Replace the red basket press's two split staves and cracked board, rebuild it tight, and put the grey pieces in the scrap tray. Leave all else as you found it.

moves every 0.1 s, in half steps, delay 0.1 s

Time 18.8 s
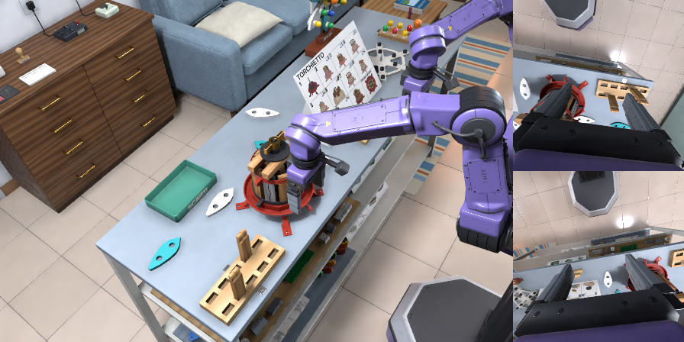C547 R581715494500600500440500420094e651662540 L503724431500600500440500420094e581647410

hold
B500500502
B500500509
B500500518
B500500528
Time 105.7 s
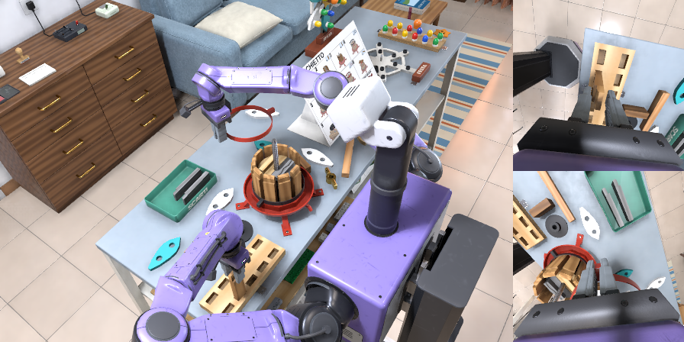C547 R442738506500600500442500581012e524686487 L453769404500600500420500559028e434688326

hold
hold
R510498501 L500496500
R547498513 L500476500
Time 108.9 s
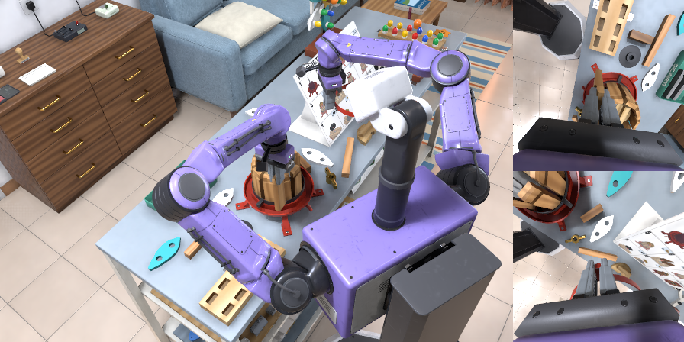C547 R527738536499600500481500598012e598679490 L484738460500600500414500551010e440666390

hold
hold
hold
L544502527500492500500
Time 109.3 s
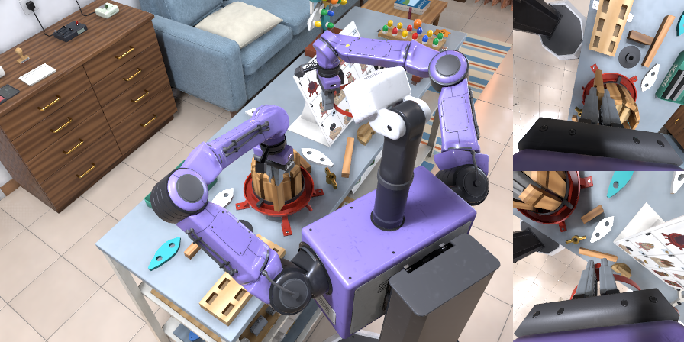C547 R526738535500600500481500598012e597679490 L483738459500600500414500551010e440666390

L584506553500484500500
L621510576500478500500e595484600
L634512583502476500500e603496602
L632512586502474500500e609508597
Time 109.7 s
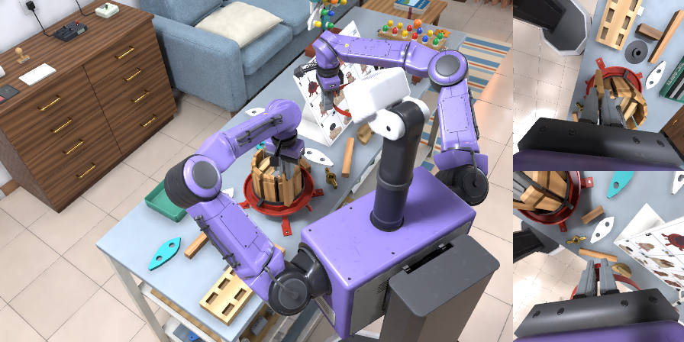C547 R526738535500600500480500598012e597679490 L497739468499600499410500543010e453664403

L620512586502472498500e610516589
L590512592502464498500e601526580
L552512595502456498500
L491512581502454498500
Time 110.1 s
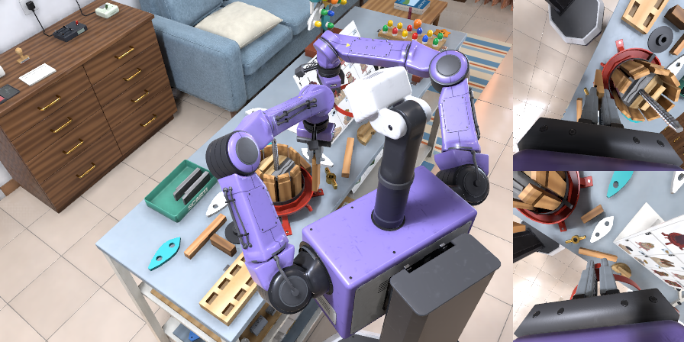C547 R526738535500600500481500598012e597679490 L515741483499600499404500526010e470668418

L440508556502460500500
L408506530502470500500
L407506512502478500500
R498496496 L436506502
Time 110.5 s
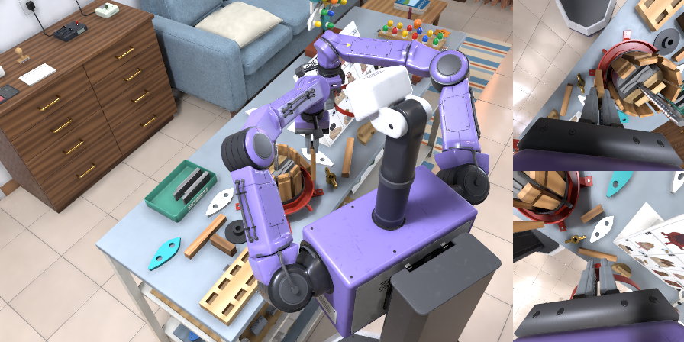C547 R526738536500600500481500598012e597679490 L506743493500600500400500504010e469670419

hold
hold
L500500500
hold
